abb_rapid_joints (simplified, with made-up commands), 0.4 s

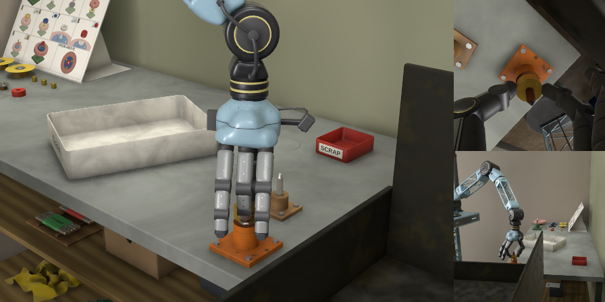R joints -8 52 -27 89 22 47 100, 779 -150 87, -6 -7 -100, -58 -81 9, 34, tips 0 -30 175, 30 89 178, 0 28 178, -30 89 178. Torso joints 593. Camera 278 -994 603, 44 80 -40, 87 -49 -1
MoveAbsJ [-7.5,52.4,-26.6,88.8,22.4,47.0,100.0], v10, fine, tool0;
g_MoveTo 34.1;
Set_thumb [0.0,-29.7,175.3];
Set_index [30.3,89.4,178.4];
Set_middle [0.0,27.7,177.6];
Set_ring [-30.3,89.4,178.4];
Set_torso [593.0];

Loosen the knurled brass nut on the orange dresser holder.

MoveAbsJ [-0.4,48.2,-15.1,92.9,10.3,38.6,60.5], v150, fine, tool0;
g_MoveTo 19.1;
Set_thumb [0.0,-9.8,168.3];
Set_index [30.3,92.7,176.9];
Set_middle [0.0,-2.3,166.1];
Set_ring [-30.3,94.0,176.2];
